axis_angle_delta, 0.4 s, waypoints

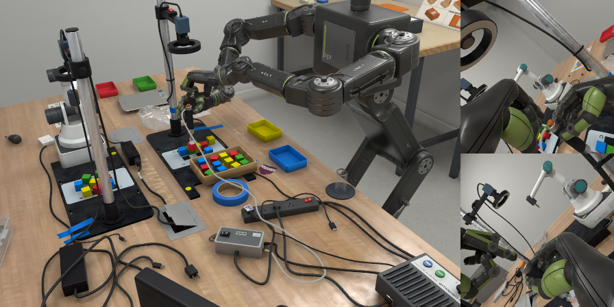R 587 -149 176, 49 87 0, 87 -49 6, 18, tips 15 28 125, 21 61 125, 4 60 125, -12 59 122, -28 57 109. L 587 -138 227, 49 -26 -83, -54 66 -53, 0, tips 21 -44 80, 18 -48 125, 6 -44 74, -10 -40 66, -22 -39 60. Base. Camera 1064 1195 846, -36 -78 -51, -89 44 -5

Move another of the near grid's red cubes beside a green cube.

right position: 0.0 -0.3 -0.1; rotation: 0.32 -0.90 -0.29 0.2; gripper: 0.3; thumb: -0.3 1.4 -0.4; index: 0.0 -0.5 -0.1; middle: 0.0 -0.6 -0.3; ring: 0.1 -0.3 -0.1; little: 0.0 0.1 0.0
left position: 0.1 -0.1 -0.1; rotation: -0.35 -0.93 0.14 0.1; thumb: 0.0 0.0 0.0; index: 0.0 0.0 0.0; middle: 0.0 0.0 0.0; ring: 0.0 0.0 0.0; little: 0.1 0.1 0.1
base: 0.0 0.0 0.0
